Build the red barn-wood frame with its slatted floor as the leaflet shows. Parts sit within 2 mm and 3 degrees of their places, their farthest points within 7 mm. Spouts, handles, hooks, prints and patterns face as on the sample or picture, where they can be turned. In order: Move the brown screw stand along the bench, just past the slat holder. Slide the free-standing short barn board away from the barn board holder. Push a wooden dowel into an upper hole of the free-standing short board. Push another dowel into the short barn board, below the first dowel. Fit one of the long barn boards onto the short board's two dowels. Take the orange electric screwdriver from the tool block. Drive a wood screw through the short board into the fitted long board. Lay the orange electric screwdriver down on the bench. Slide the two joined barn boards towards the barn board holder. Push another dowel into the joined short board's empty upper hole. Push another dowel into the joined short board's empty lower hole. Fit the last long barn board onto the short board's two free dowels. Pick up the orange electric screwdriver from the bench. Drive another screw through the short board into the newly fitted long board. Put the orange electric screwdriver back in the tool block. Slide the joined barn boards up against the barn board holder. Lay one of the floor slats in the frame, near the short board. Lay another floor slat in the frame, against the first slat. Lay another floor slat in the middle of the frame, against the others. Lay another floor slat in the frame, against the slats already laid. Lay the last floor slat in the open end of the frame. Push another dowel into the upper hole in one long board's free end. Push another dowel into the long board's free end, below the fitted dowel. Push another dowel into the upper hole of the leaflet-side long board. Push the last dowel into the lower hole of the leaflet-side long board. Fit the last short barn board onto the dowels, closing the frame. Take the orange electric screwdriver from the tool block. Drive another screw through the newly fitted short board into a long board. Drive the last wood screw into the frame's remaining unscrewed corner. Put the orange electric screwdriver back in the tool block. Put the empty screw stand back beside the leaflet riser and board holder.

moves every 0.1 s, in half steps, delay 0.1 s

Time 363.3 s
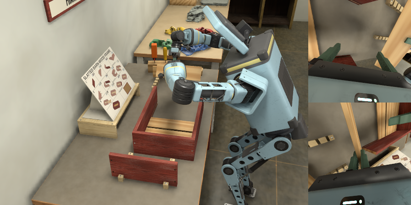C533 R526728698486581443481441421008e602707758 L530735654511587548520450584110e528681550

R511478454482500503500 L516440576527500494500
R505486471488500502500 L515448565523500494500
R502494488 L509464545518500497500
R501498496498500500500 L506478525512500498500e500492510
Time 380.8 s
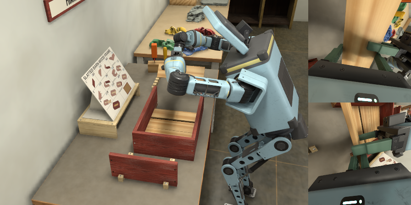C533 R528723686483570431484429432011e602711758 L537729684517571569516429569091e524681569

hold
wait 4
L500496500
hold
hold
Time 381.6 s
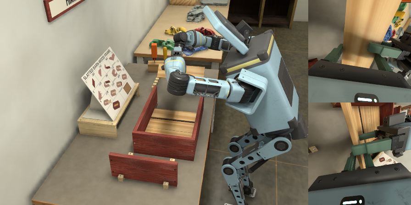C533 R528723686483570431484429432024e602711758 L537728684517571569516429569091e524681569

hold
R504490510
R506478523
R505472544504502499500
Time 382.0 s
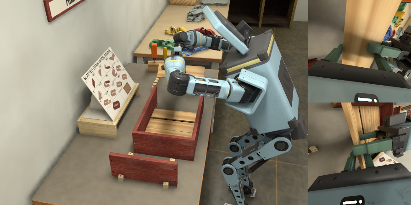C533 R528722687483570431484429432024e602710758 L536728684517571569516429569091e524681569

R504476560508502497500
R496502576517500495500
R486530585525500494500e503476504 L500502498
R480548590531500491500e500478500 L500512498496500501500
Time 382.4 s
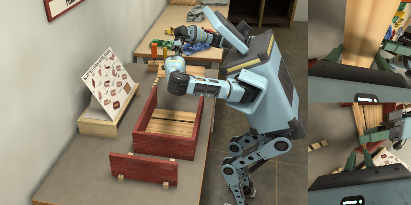C533 R529718699484575436482434427024e604707761 L537728684517571569516429569091e524681569

R481552592533500493500e491482495 L500526498492500503500
R479556595535500492500e489488492 L500548498483500505500
R479552597535500492500e486486490 L499570496475500506500
R479554597533500491500e484488486 L497590496469500507500
